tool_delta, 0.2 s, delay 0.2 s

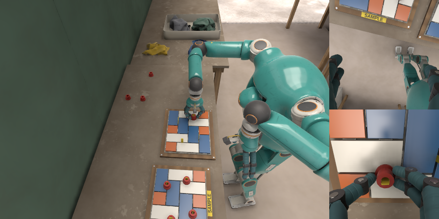R 119 948 854, 1 100 2, -100 0 3, 26, tips 0 -22 146, 12 21 147, -12 21 147. L 240 711 432, 0 100 0, -9 0 100, 126, tips 0 75 145, 12 -74 147, -12 -74 147. Base. Camera 995, -4 72 69, 100 5 0

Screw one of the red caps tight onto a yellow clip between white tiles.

R498501500500500398501t500499500i500500500m500500500 B500500500
